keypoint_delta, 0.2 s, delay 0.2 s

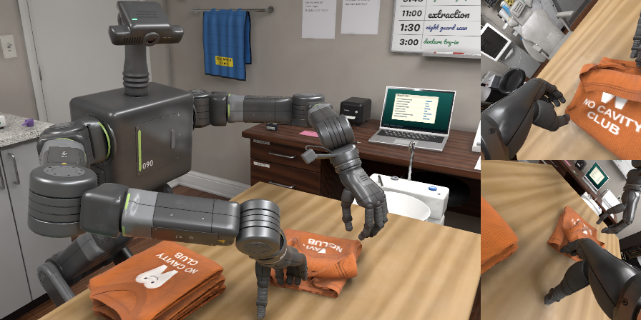R 55 525 696, 0 100 -2, 44 2 90, 96, tips 15 -12 123, 21 99 126, 4 106 125, -12 107 122, -27 102 104. L 252 483 863, -4 100 5, -61 -7 79, 24, tips 15 -27 125, 21 -66 126, 4 -66 125, -13 -67 122, -28 -69 109. Base. Camera 543, -1 34 94, 100 2 0

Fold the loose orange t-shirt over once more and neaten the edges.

R499505501499499496498503496t500500500i500496501m500500500r500500500l499503499 L462476518509504485507499495t500500500i500500500m500500500r500500499l500500500 B500500500
